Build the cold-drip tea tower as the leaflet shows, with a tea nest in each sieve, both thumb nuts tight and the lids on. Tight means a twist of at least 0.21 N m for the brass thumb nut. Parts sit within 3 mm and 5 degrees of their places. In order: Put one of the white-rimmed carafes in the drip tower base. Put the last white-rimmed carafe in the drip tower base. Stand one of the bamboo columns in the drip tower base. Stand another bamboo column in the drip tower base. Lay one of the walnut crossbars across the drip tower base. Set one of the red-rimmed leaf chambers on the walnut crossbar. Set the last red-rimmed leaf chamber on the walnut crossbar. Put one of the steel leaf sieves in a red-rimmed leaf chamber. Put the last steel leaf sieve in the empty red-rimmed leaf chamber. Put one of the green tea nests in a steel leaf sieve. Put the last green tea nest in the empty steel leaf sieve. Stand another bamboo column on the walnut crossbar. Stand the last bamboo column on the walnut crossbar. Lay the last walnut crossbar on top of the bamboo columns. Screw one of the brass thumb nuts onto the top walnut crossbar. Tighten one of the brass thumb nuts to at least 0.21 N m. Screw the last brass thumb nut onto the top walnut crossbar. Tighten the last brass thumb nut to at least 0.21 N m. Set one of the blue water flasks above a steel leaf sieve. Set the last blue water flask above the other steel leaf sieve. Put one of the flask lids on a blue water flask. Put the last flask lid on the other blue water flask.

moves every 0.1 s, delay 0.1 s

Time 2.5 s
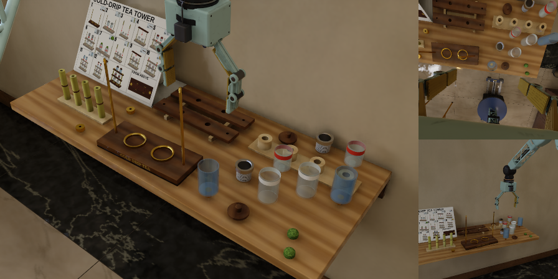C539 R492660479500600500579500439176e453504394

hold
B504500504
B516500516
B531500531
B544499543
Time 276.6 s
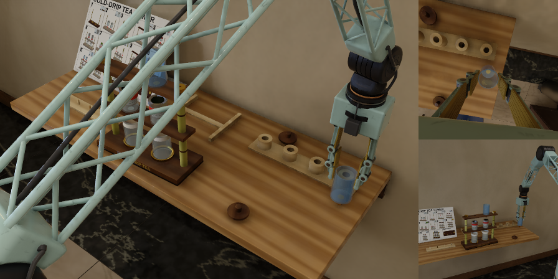C539 R587714469500600500582500443056e531539418

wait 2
R500494500
R499485500
R498470502
R495458504
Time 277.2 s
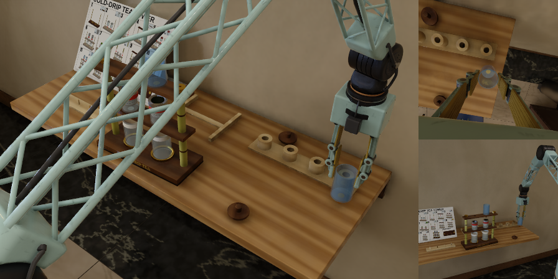C539 R587709469500600500582500443056e528534416

R489452508
R483451513
R477454519
R471458523
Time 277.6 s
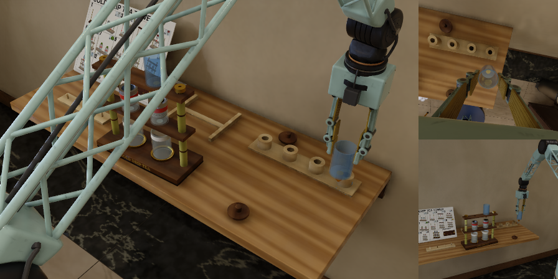C539 R583692472500600501582500443056e521524414

R467464526
R465468528
R463471530
R462474531
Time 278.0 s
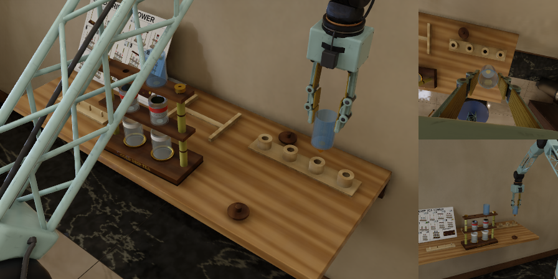C539 R567674485501600500582499443056e505514416

R461477533
R460479533
R459482533
R458484533
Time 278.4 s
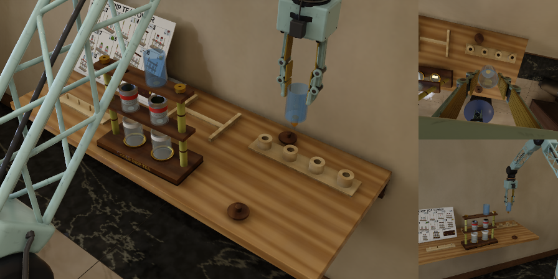C539 R553665497501600499582499443056e496511420

R458485534
R458485533
R458486533
R457486532
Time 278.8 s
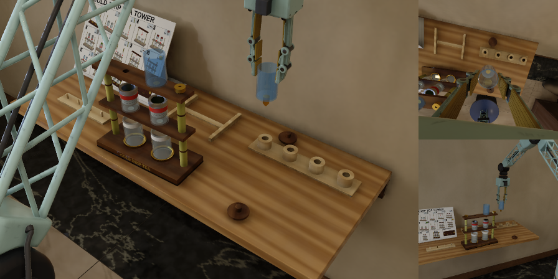C539 R534658511501600499582499443056e485510426

R456487531
R455486530
R454485528
R454485526
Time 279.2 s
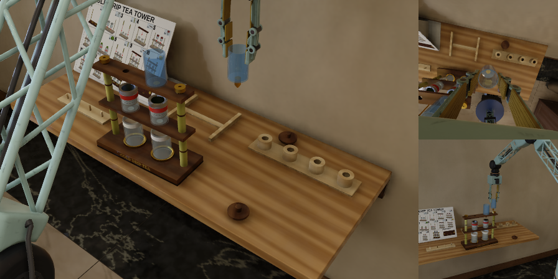C539 R515652525501600499582499443056e474510432

R453486524
R452486522
R450486518
R448486515
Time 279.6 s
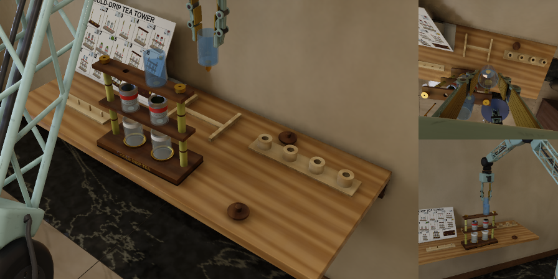C539 R492645537501600499582499443056e460509436

R447486509
R447486502
R448487493
R448488487
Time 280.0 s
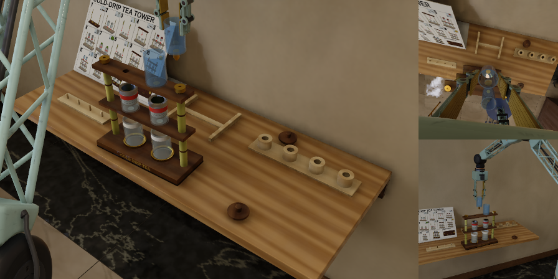C539 R472640540501600500582499443056e450506435

R448491483
R449494483
R457501484
R467507488
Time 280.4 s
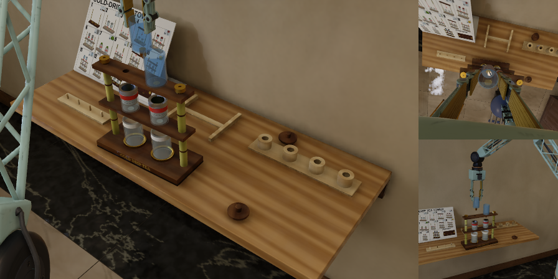C539 R450637534501600501582500443056e438499428

R482512494
R494513498
R500509499
hold
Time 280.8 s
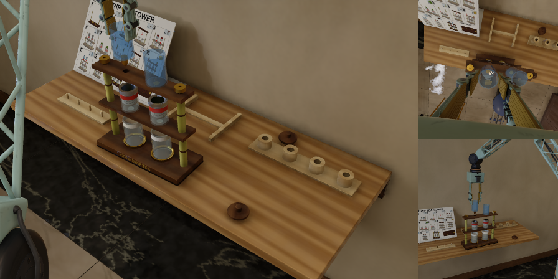C539 R440641531500600500582500443056e434499429

hold
hold
R500503500
R500507500
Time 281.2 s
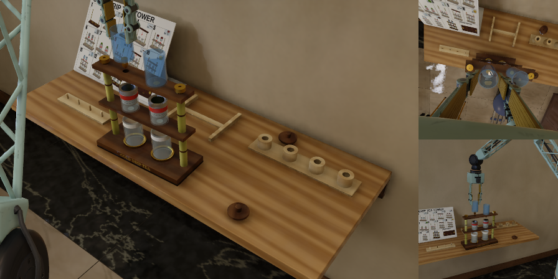C539 R440642531500600500582500443056e434498428

R500511500
R500513500
R500515500
R500515500
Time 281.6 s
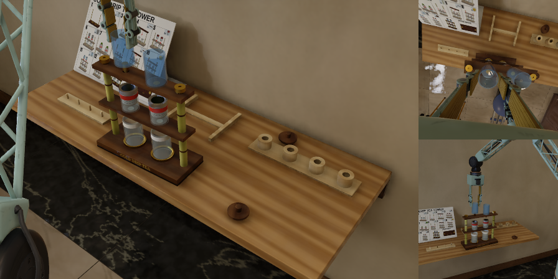C539 R440647531500600500582500443056e434501431

R500511500
R500507500
R500503500
hold
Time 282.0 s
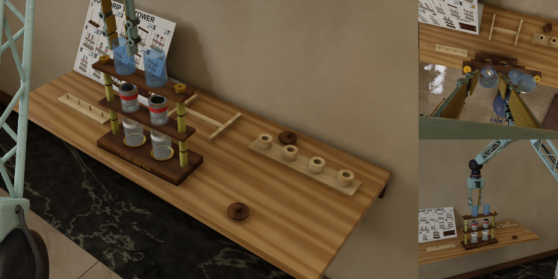C539 R440651531500600500582500443056e435502432

hold
R500500500500500500517
hold
hold
hold
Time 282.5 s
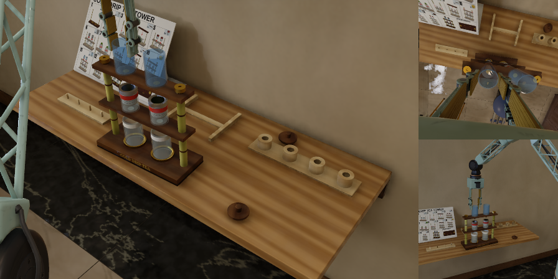C539 R440652531500600500582500443063e434502433

hold
hold
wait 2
R500494500
R500486500
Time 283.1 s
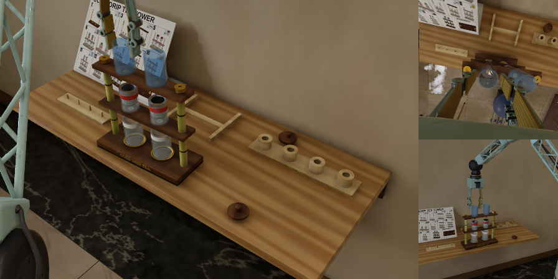C539 R440652531500600500582500443074e434502433

R500472499
R502462498
R508456493
R517460485499500501497
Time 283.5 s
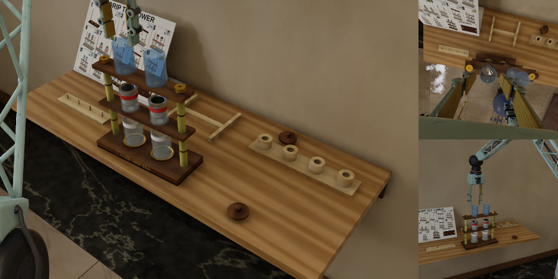C539 R441641530500600500582500443074e434498428

R528472476
R536485468498501501494
R539498465
R540506464498500500495
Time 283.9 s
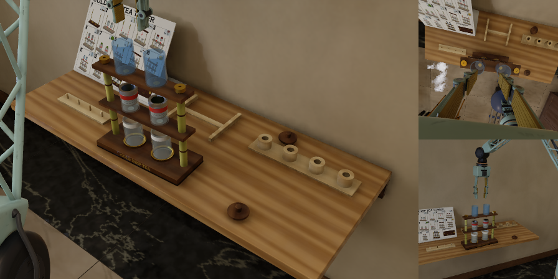C539 R453628519498600500582501443068e441488414

R541513464497500500500
R540516465497500500496
R539519466
R537520466498500499496
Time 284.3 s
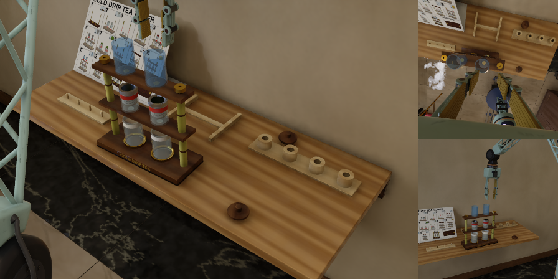C539 R468633506497600499582502443059e448486409

R537521466498500499500
R537523467498500499495
R536526469498500499500
R534529470498500499496
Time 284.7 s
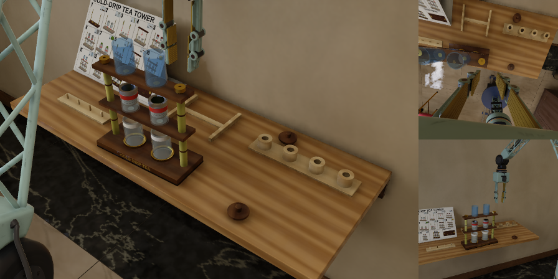C539 R484642491496600497582502443050e456485405

R533532471498500499500
R531534471498500499496
R529537474
R527539476499500499500
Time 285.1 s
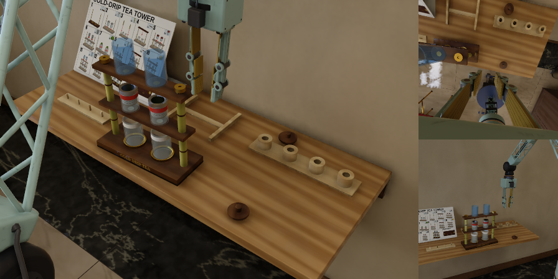C539 R500658477495600496582501443041e469489407

R525543478498500499500
R523545480
R519547483499500499500
R516548485499500499497
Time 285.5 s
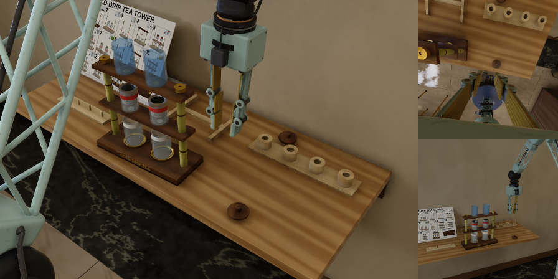C539 R510676467494600494582501443041e481498413

R514551488499500499500
R511552490
R509553492500500499500
R507552494500500499500
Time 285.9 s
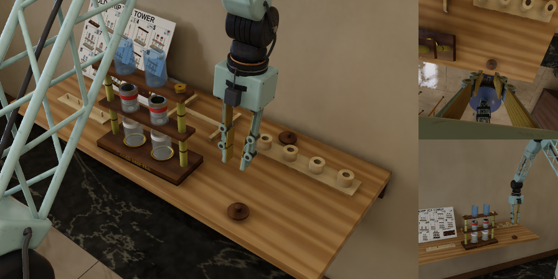C539 R516698462494599492582501443038e492512424

R505549497500500499500
R502543499500500499500
R500532500
R500520500
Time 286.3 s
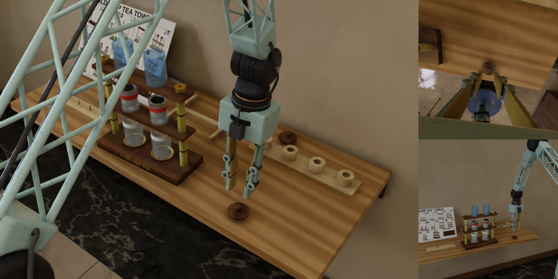C539 R518719461493599491582501443038e500526433

R500508500
hold
hold
hold
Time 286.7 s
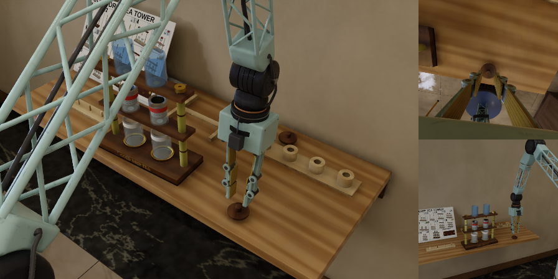C539 R518722461494599491582500443038e500527434

R500505500
R500511500
R500518500
R500520500
